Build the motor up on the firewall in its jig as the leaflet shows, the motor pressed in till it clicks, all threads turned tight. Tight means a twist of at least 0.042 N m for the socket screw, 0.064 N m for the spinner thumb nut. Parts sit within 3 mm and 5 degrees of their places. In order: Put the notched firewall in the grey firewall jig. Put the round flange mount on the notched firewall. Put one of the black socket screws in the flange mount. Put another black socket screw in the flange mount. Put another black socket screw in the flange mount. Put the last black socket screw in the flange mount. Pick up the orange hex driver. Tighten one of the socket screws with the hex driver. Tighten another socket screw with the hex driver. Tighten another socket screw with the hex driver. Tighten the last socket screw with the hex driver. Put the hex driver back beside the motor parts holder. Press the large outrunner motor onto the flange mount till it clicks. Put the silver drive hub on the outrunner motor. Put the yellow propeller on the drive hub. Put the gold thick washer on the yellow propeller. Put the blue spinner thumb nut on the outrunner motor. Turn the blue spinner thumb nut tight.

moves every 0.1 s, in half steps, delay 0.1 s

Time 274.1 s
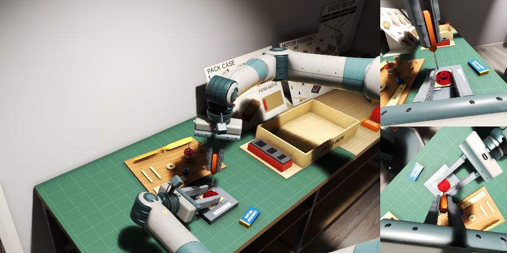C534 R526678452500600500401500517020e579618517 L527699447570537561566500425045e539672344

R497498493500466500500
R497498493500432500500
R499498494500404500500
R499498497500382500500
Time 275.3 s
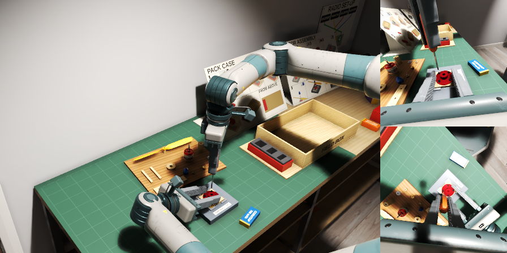C534 R525678451500600500491500400020e578613517 L527699447570537561566500425045e539672344

R501498498500374500500
R501498498500406500500
hold
hold
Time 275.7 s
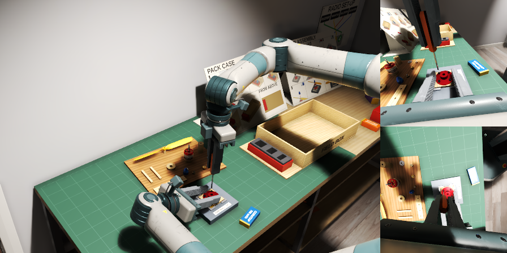C534 R525678451500600500546500411020e578610517 L527699447570537561566500425045e539673344

R501498498500492500500
hold
hold
hold
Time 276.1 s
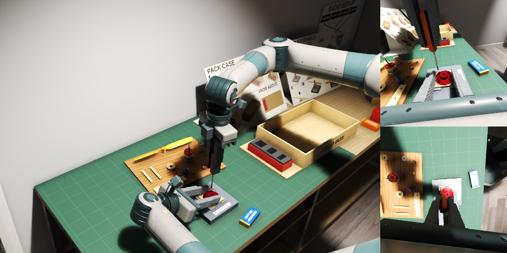C534 R525678451501600500548500412020e578610517 L527699447570537561566500425045e539673344

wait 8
R503502499
R504508501
R504512501
R504512501
R503512499
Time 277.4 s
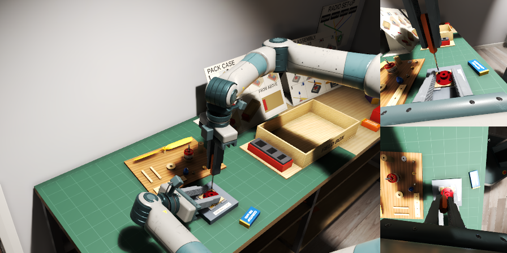C534 R526680451501600500548500412020e578611517 L527699447570537561566500425045e539673344

R503510499
R501510498
R501508498
R501508498
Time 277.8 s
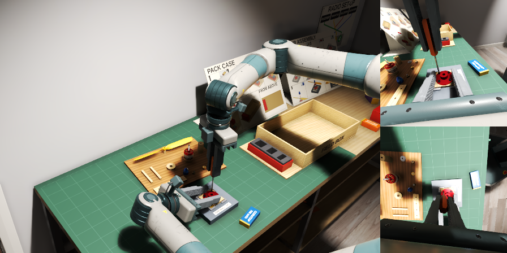C534 R526681451501600500548500412020e578612517 L527699447570537561566500425045e539673344

R501506498
hold
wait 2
R503502499500506500500
R503502499500542500500
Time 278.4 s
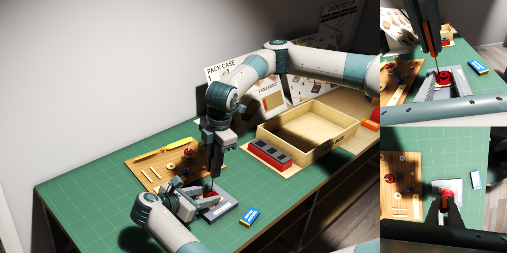C534 R526682451500600500548500412020e578612517 L527699446570537561566500425045e539672344

R503502499500584500500
R503502499500620500500
R501502498500638500500
R501502498500646500500
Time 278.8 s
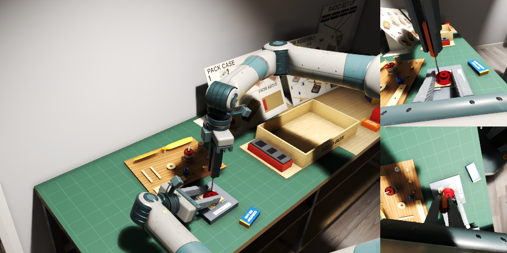C534 R526682451500600500500500400020e579614517 L527699446570537561566500425045e539673344

R501502498501648498500
R501502498500648500500
R501502498500648500500
R501502498500648500500
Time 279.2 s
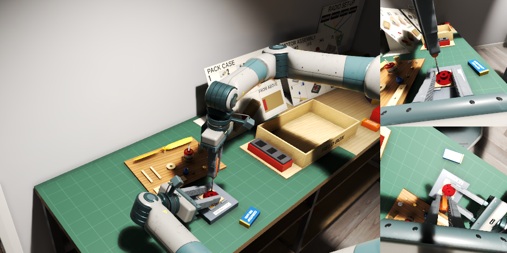C534 R526682451500600500430500429020e579617517 L527699446570537561566500425045e539672344

R501502498500648500500
R501502498500648500500
R502502497500648500500e502522494
R502502497500648500500
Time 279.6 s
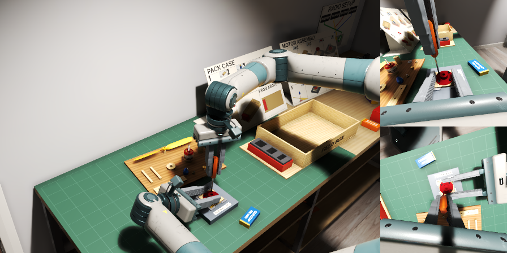C534 R526682451501600500401501489020e580621516 L527699446570537561566500425045e539673344

R502502497500648500500
R501502498500648500500
R501502498500648500500
R501502498500650500500
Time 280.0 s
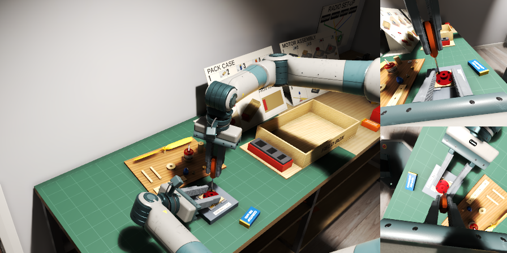C534 R526682451501600500421501562020e580624515 L527699446570537561566500425045e539673344

R501502498502650501500
R501502498502648501500
R499500497502648501500e502520494
R501500498502648501500e500500500
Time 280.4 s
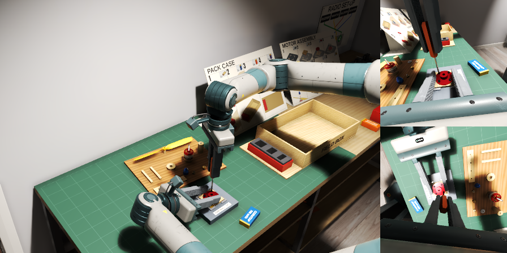C534 R526682451501600500488500599020e581628514 L527699446570537561566500425045e539673344

R501500498502648501500
R501500498502648501500
R501500498500648500500e502516494
R500500500500648500500e498498499
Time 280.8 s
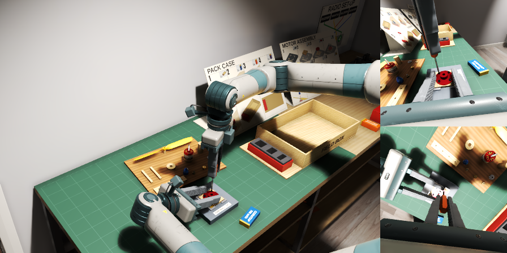C534 R526682451501600500568500573020e581629514 L527699446570537561566500425045e539672344

R500500500500648500500
R500500500502648501500e500500500
R501500498503640499500
R501500498503604499500
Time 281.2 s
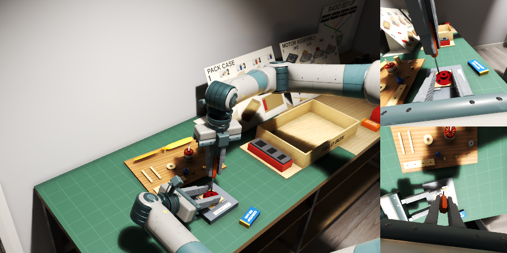C534 R526682451500600499599500513020e581629514 L527699446570537561566500425045e539672344

hold
hold
R500500500500510500500
hold
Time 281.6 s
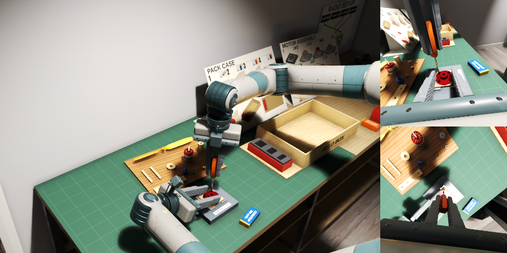C534 R526682451500600500598500478020e581630513 L527699446570537561566500425045e539672344

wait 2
R501498498
R501494498
R501490498
R501484498502492501500
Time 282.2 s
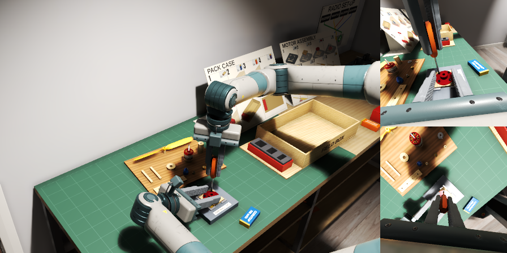C534 R526682451501600500597499477020e581630513 L527699446570537561566500425045e539672344

R501484498500456500500
R501490498500414500500
R501496498500378500500
R503498499500362500500
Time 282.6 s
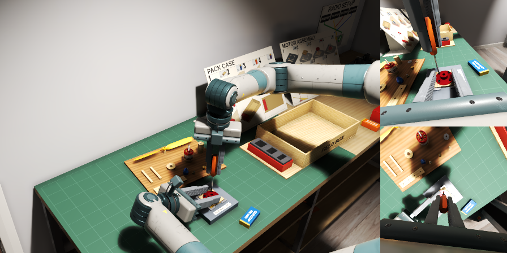C534 R526680451501600500600499502020e580628514 L527699447570537561566500425045e539672344

R503498499499356502500
R501498498499354502500
R501498498499354502500
R501498498499354502500
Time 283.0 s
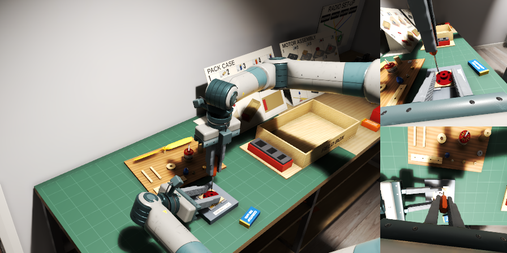C534 R526680451500600500572500570020e580624515 L527699447570537561566500425045e539672344

R501498498500354500500
R503498499500354500500
R501496498500352500500
R501496498498352499500
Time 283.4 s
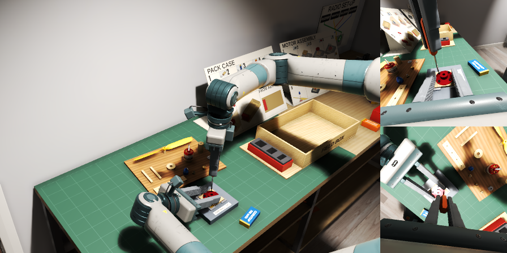C534 R526680451500600500503500600020e580621516 L527699447570537561566500425045e539672344

R501498498498352499500
R501498498497352501500
R501498498499352502500e497474505
R501498498499352502500
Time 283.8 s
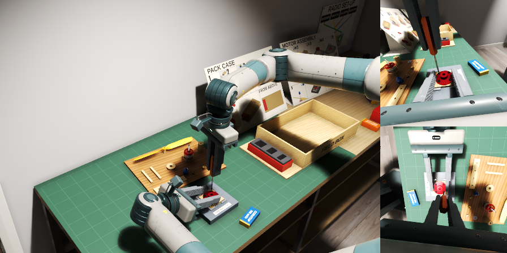C534 R526680451501600500432501573020e579618517 L527699447570537561566500425045e539673344

R501498498500354500500
R501498498500354500500
R501498498500354500500
R501498498500352500500
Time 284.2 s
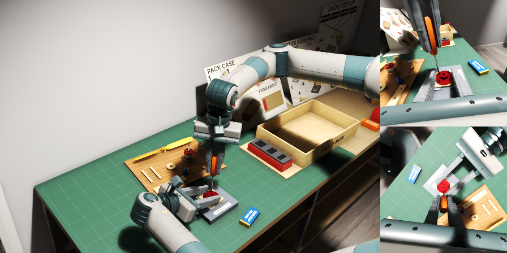C534 R526680451500600500400500504020e579614517 L527699447570537561566500425045e539673344

R501498498500352500500
R503498499500352500500
R501498498500352500500
R501498498500354500500
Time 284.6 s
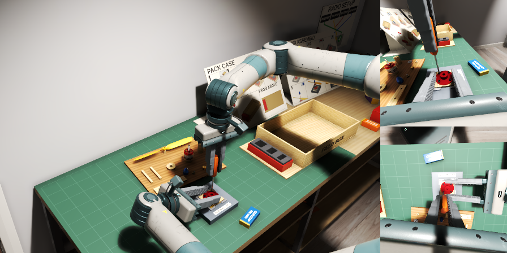C534 R526680451500600500426500433020e578612517 L527699447570537561566500425045e539673344

R501498498500354500500
R501498498498354499500
R501498498498352499500
R501498498500358500500e496482499
